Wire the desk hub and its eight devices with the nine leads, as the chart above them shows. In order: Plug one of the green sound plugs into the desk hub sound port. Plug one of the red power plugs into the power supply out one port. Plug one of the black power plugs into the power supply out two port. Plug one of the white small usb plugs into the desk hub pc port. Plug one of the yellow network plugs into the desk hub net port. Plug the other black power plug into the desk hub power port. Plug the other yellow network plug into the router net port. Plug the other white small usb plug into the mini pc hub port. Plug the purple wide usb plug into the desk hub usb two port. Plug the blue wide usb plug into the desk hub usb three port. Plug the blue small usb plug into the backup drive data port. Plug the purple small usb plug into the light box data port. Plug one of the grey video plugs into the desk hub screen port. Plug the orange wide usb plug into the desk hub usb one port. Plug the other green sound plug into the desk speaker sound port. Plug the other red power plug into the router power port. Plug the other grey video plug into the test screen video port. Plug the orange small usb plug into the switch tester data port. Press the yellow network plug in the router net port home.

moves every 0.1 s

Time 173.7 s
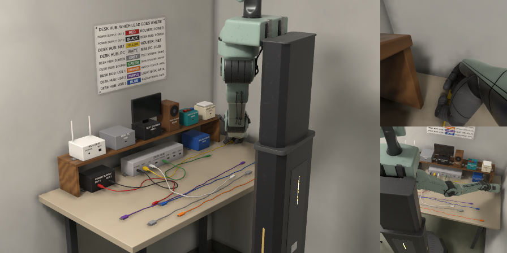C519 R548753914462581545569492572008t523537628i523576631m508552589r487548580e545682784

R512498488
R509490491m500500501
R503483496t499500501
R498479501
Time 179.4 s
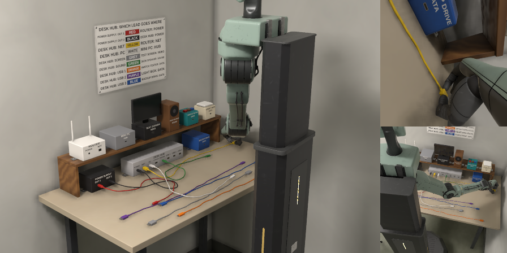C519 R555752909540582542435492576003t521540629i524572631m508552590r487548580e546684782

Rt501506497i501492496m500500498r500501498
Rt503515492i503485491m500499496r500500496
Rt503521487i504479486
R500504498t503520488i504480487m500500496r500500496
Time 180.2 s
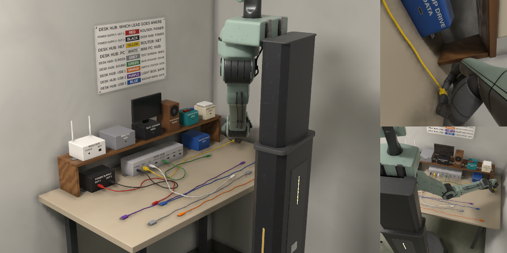C519 R555748909540582542435493576000t521542628i525570631m508552581r486549572e546685780

R500491500t502512494i501487493m500500496r500501497
R500497500t502509495i501490494m500500496r500501497
Rm500501497r500501497
Rr500501498
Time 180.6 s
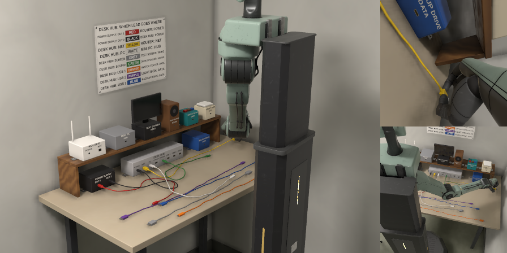C519 R555747909540582542435493576001t522541628i524570630m508552576r486550568e546685780

R500499498i502490495m500502499r500502499
R497495488500495500500
R493491476500490500500
R490488467500486500500t502511495i502489494
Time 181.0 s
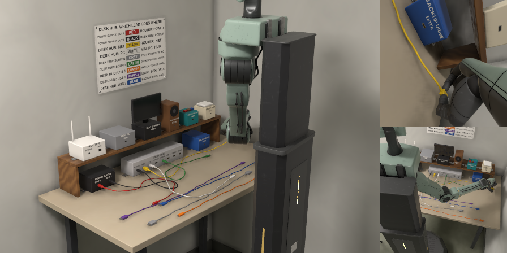C519 R553744902535582546428493569002t522541628i524570631m508554575r486552567e546690774

R488486462499484500500t503515493i503486492
R486486459499483500500t503517491i503484490
R485487457499482501500t503519490i503482489
R484487456499482501500t503521489i501480487
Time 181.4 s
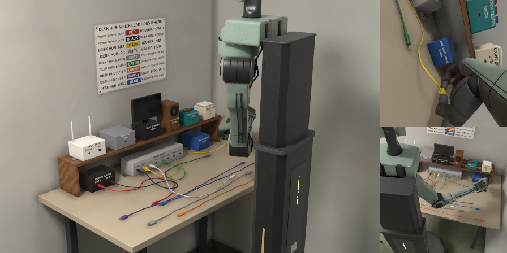C519 R547738886524582552414493551001t523541628i530569630m508554575r486552567e547699760

R483487456499482500500t503522488i499480487
R482488456499482500500i502479486
R480488456499482501500
R478489456498483501500
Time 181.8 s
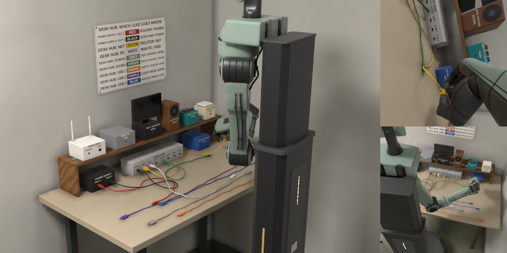C519 R537731864508582557403493523001t520541628i524570631m508554575r486552567e546704748

R477490456498484500500
R476491457499484500500
R476491457499484500500
R475492457498484500500
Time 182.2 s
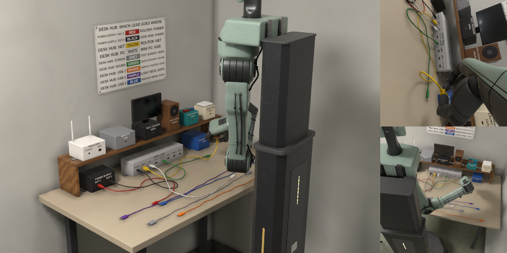C519 R526727845495582557400494499001t520541628i524570631m508554575r486552567e544707738

R473493458498485501500
R472493459499485501500
R471494459499486500500
R470495459499487500500
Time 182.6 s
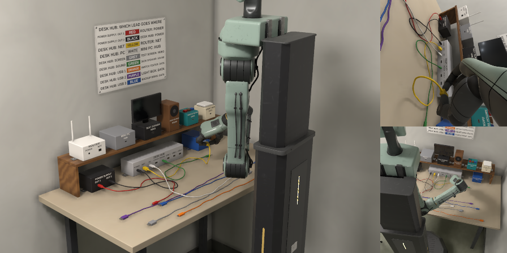C519 R513724826483582554403494478001t520541628i524570631m508554575r486552567e541709729

R469496459498487500500
R469496460498487501500
R469496460499487501500
R469496460499487500500
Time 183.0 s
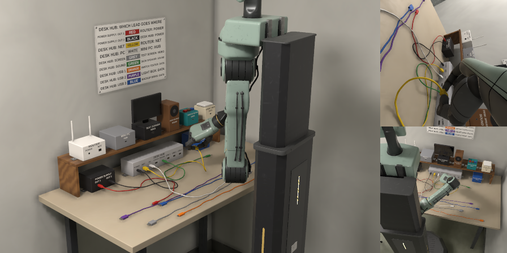C519 R500722808474583550408494461001t520541628i524570631m508554575r486552567e539710719

R469496460499487500500
R469496460499487501500
R469496460499487501500
R468496460499487501500
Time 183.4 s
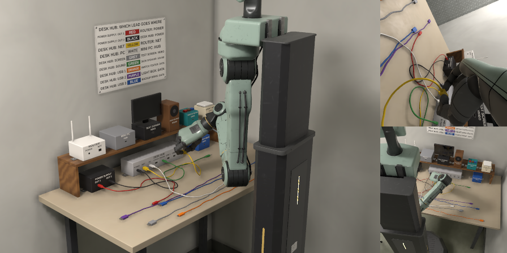C519 R486720790465583544417495444001t520541628i524570631m508554575r486552567e539710711

R467496461499488501500
R464495464499489501500
R461492468499491501500
R458491473499493501500
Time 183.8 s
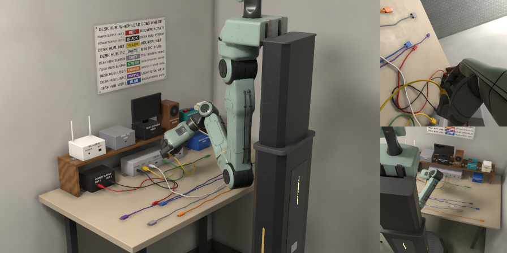C519 R469717775460583538426495433001t520541628i524570631m508554575r486552568e541710708

R456490478499495501500
R454489483499497501500
R452488486500498501500
R452487487
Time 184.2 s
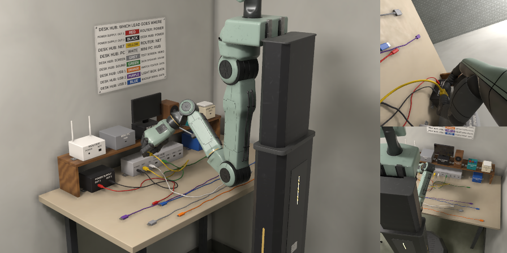C519 R449713768459584537428495430001t520541628i524570631m508554575r486552568e538710715

R452487487499498502500
R452487487
R452488487t507522487
R452488487500499501500
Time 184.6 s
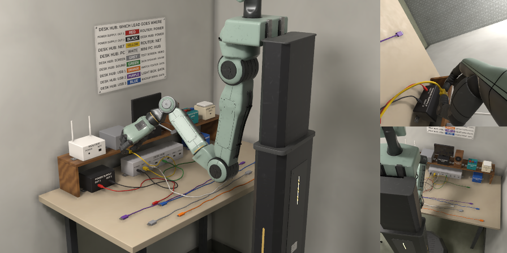C519 R428707762458584535429494429001t521541628i524570631m508554575r486552568e528709723

R452488489
R457495495
R463503503
R472509509
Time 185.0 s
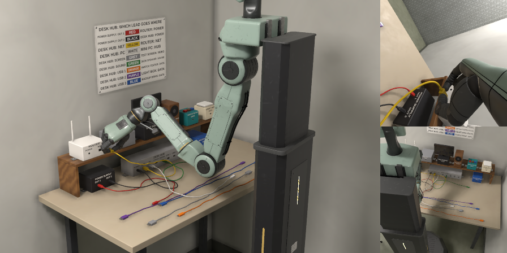C519 R412706760458584535430495429002t524541629i524570631m508554575r486552568e515706728

R481511511500499501500
R490507508
R497502503
Rt502521488i504480487
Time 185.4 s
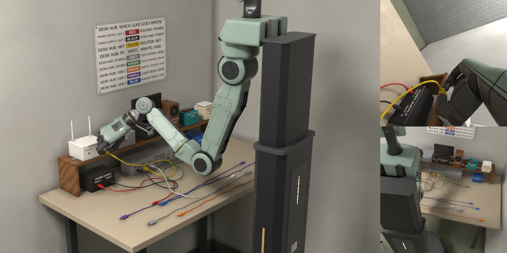C519 R407709764457583535430494428002t524541629i524570631m508554575r486552568e512705730

Rt501517491i503484490m500500499r500500499
Rt501513494i502487493m500501498r500501498
Rt501509496i499490494
R498500501500499501500m501500500
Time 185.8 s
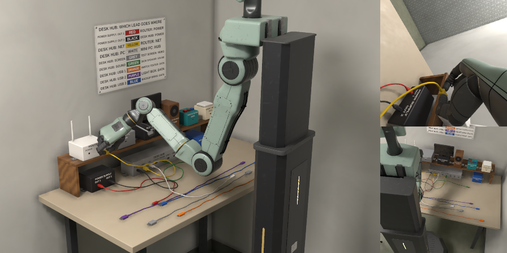C519 R407709764457583535431494428002t523541629i524569631m508555574r486553566e512705730

R495499503502496503500t502510495m500499501r500499501
R494498504502495503500
R496499504501497501500
R497500503
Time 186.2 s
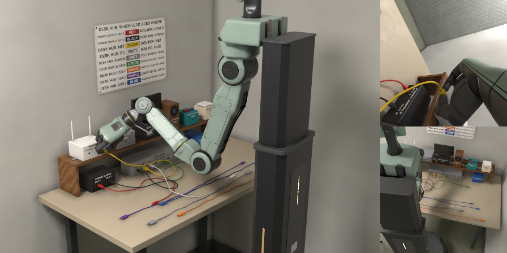C519 R404709765453581534435494425002t523540629i524569631m508554575r486552567e511705732

R497500502
R498499502
R498499502
R497500502
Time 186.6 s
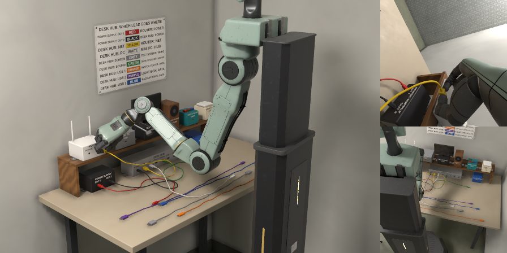C519 R404708766453581534435494425002t524540628i524569630m508554575r486552567e510704732

R497500503t501512495m500500501
R497500503500499500500t501514493i503488493
R496500504t501517492i503486492
R495500504t501519491i503484490
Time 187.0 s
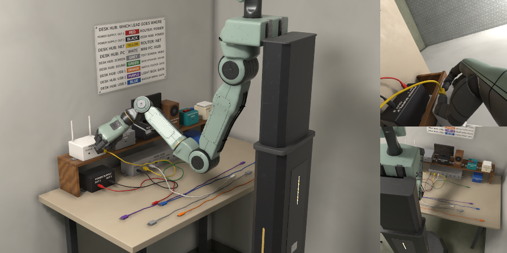C519 R403708767452581534435494424002t524540628i526569630m508554576r486552567e509704733

R496501503t501521489i502482488
R496500503t502523488i504480487
hold
hold
hold
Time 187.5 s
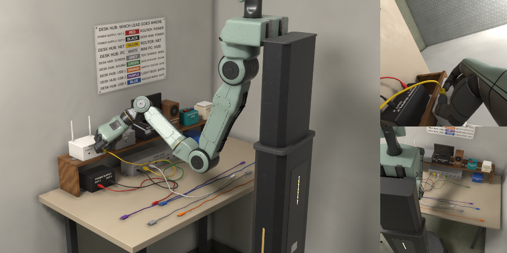C519 R403708767452581534436494424002t524540628i524569630m508554576r486552567e509704733

R495500504
R494501505500499500500
R494501506
R493501507
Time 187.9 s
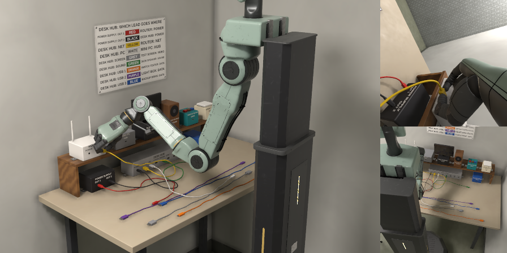C519 R403708767452581533436494423002t524540628i524569630m508554576r486552567e508703734

R492501507500500501500
R492501507
R493501507
R493501507
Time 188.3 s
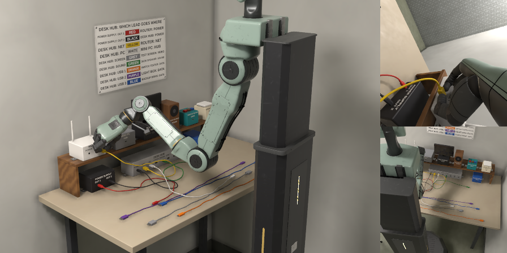C519 R401708768452581533437494423002t525540628i524569630m508554576r486552567e508703734

R493501506500500500500
R494501506
hold
hold
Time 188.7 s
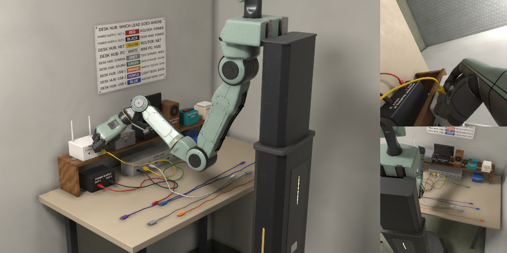C519 R400708769452581533437494423002t526540629i524569630m508554576r486552567e507702735

hold
R498501502t499519490i503483490
R500501501t499507497i501493497
R500501500t500499500i499500500
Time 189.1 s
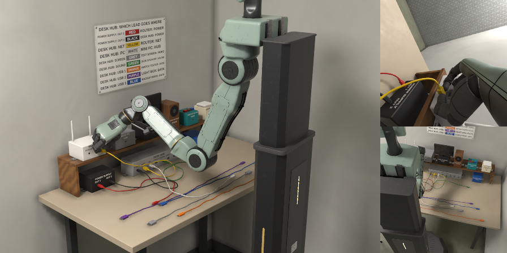C519 R400708769451581533437494423002t526541629i526569630m508554576r486552567e507703735

R500499500i498501500
R500493500t501499500
R501486499t500499500i500501500
R502483498t500497500i500503500
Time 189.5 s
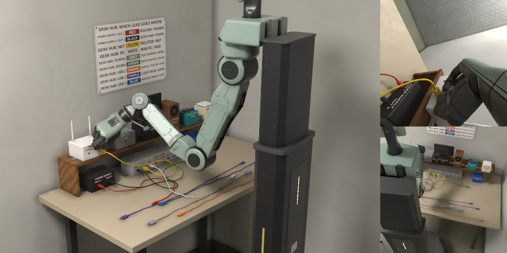C519 R401704769451581533437494423004t526539629i524571630m508554576r486552567e506702736

R501483498t498498500i499505500m500499506r500498505
R500490499t497499500m500499507r500496508
Rm500500507r500498509
Rt498500500m500500507r500499507
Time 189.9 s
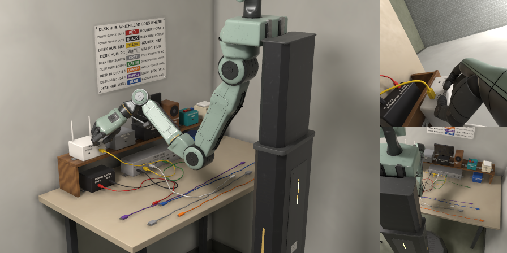C519 R401701768452581533437494423008t523537629i524575630m508553583r487548576e504701737

Rm500500506r500500505
R503499499m500499504
R512496493499503499500m500500502
R521494488499507499500m500500502
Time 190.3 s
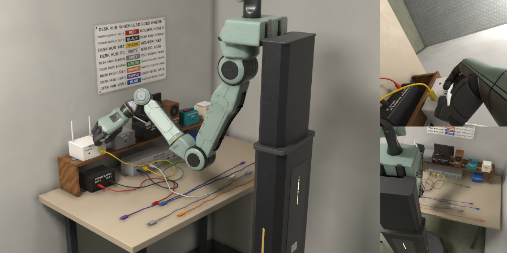C519 R404700766453582534434494425008t522537629i524576631m508552588r487548579e506702736

R524499490499511498500
R524505495498515497500
R521509500497518497500
R518511504497518498500
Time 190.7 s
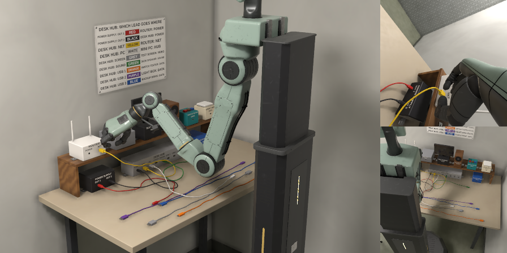C519 R415702765465584541418494443008t522537629i524576631m508552590r487548579e514706729

R517512504497518498500
R518512504497518498500
R518511504497518498500
R518511504497518498500
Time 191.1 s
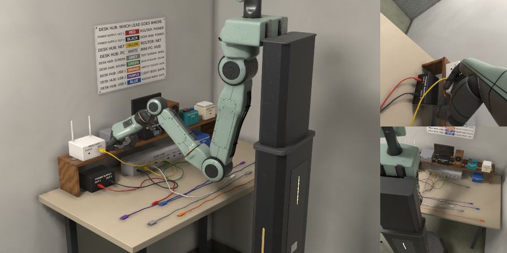C519 R424708767480588544405494468008t522537629i524576631m508552590r487548579e522708723

R518511504497518499500
R518512504497518499500
R518512503497518499500
R518511503497518499500
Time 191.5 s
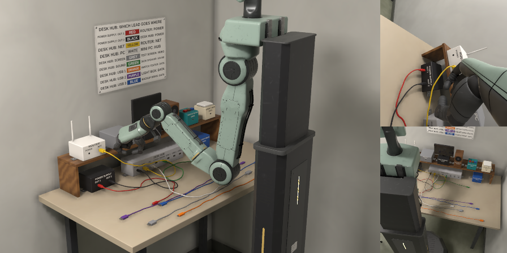C519 R432713769493590543400494496008t522537629i524576631m508552590r487548579e529709719

R518511504496518499500
R518512504496517500500
R518512504497517500500
R518511504497518500500
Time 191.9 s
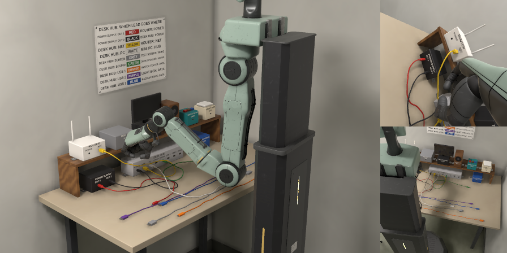C519 R441718771504593538403495524008t522537629i524576631m508552590r487548579e535710716

R518511504497518500500
R518512504497518501500
R518512504497518501500
R518511503497518501500
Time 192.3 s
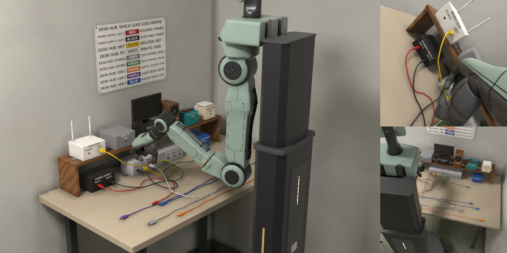C519 R449724772512595530413495550008t522537629i524576631m508552590r487548579e540710714

R518511503497518502500
R519512504497518502500
R519512504497517501500
R518511504497517502500
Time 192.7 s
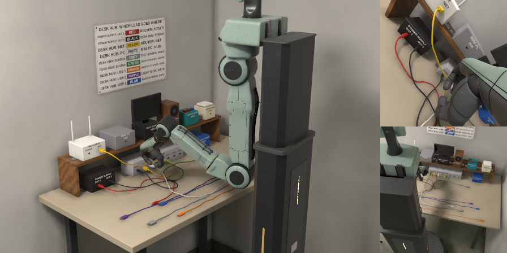C519 R458729774516596521430496572008t522537629i524576631m508552590r487548579e544710712

R518511503497518502500
R518512503498518502500
R518512504498518503500
R518511504498518503500
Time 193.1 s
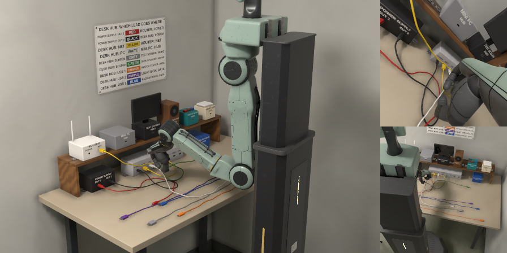C519 R466734775516598513453496588008t522537629i524576631m508552590r487548579e547709710

R518511503499518502500
R518511503499517502500
R515510503499514503500
R511507502499511502500
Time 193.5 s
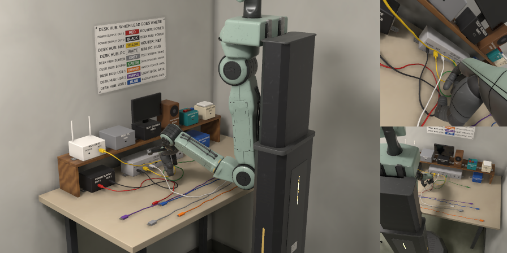C519 R473739776514599507476497597008t522537629i524576631m508552590r487548579e550709708

R506504501500506501500
R502501500500502500500
hold
hold
hold
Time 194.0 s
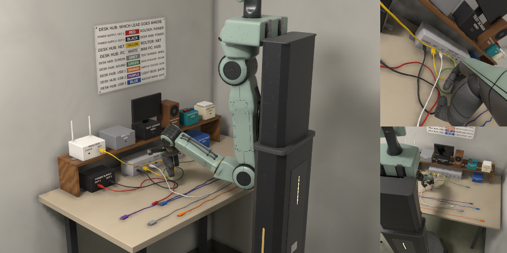C519 R474739776514599506480497598008t522537629i524576631m508552590r487548579e550709708

R500497500e500497500
R500491500e500490500
R500484500e500483500
R500478500e499480500
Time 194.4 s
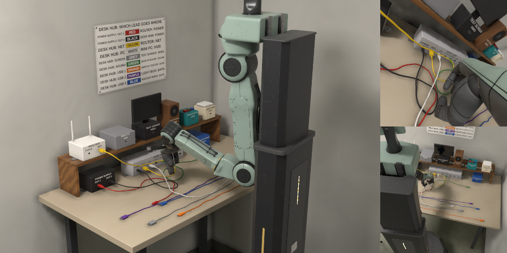C519 R474735776514599506479497598008t522537629i524576631m508552590r487548579e550705708

R500474500e498480501
R500476500e498480501
R500478500e499480501
R500479500e499480500
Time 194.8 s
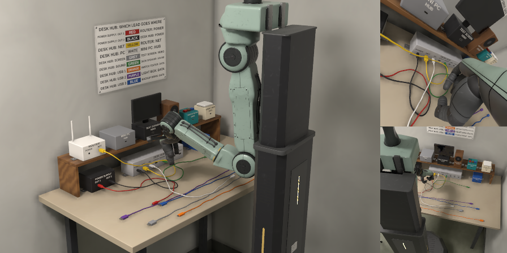C519 R474724776514599506479497598008t522537629i524576631m508552590r487548579e550696709

R500482500e500480500
R500482500e500480500
R500481500e500480500
R500479500e500480500
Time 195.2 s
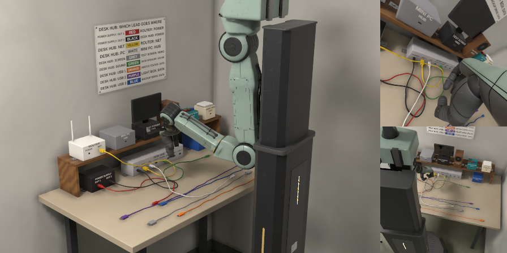C519 R474716776514599506479497598008t522537629i524576631m508552590r487548579e550687709

R500479500e500480500
R500481500e500480500
R500482500e500480500
R500483500e501480500
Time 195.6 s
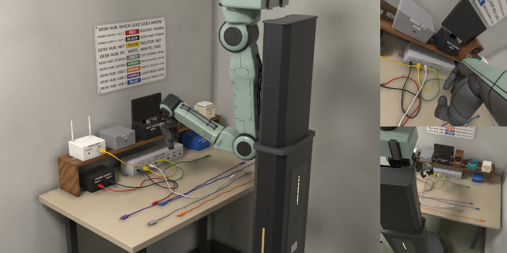C519 R474707776514599506479497598008t522537629i524576631m508552590r487548579e550678709

R500486500e502480499
R500493500e502487499
hold
hold
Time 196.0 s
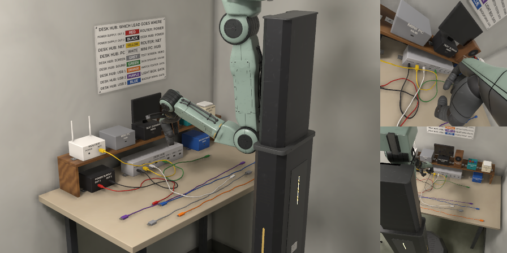C519 R474703776514599506479497598008t522537629i524576631m508552590r487548579e550673708

hold
hold
R504502503500505501500
R507506506500511502500
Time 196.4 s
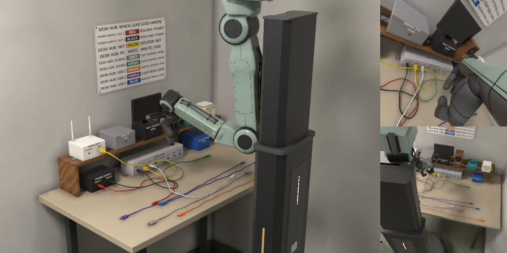C519 R475704777513599505485497599008t522537629i524576631m508552590r487548579e550673708

R510509508500514503500
R511510508500516503500
R512511508499518503500
R513511509500518504500
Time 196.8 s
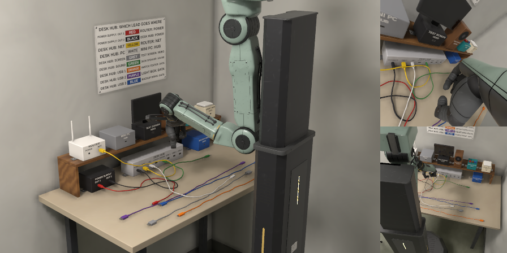C519 R480709780509600501511498599008t522537629i524576631m508552590r487548579e549673708

R513511509501518504500
R513511507501518503500
R513511507501517503500
R513511507501517503500
